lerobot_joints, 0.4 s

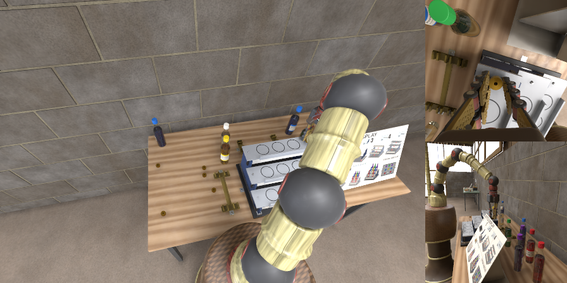R joints 62 27 28 71 0 54 27, 346 -591 971, 0 0 -100, -100 -3 0, 22. Torso joints 233. Base. Camera 41 147 1720, 55 -31 -77, -50 -87 0
{"j1.pos": 61.9, "j2.pos": 26.6, "j3.pos": 28.1, "j4.pos": 71.1, "j5.pos": -0.2, "j6.pos": 54.1, "j7.pos": 26.6, "grip.pos": 17, "t1.pos": 233.0, "forward.pos": 0.0, "left.pos": 0.0, "turn_left.pos": 0.0}

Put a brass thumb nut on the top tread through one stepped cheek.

{"j1.pos": 61.9, "j2.pos": 26.4, "j3.pos": 28.2, "j4.pos": 71.5, "j5.pos": -0.2, "j6.pos": 53.8, "j7.pos": 83.3, "grip.pos": 9, "t1.pos": 232.9, "forward.pos": 0.0, "left.pos": 0.1, "turn_left.pos": 0.0}
